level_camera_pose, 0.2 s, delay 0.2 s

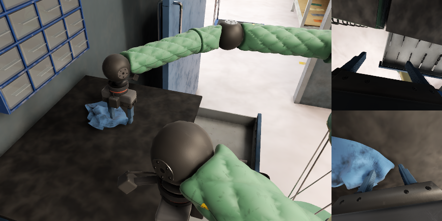R -160 628 735, -2 100 1, 94 3 -35, 64. L 24 483 247, 0 100 0, 29 0 96, 110. Camera 755, 0 63 78, 100 -1 0
R460657434498600501594503465064 L506621312500600500529500596110

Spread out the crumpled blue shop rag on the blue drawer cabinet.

R460663434498600501594503465061 L506620312500600500529500596110
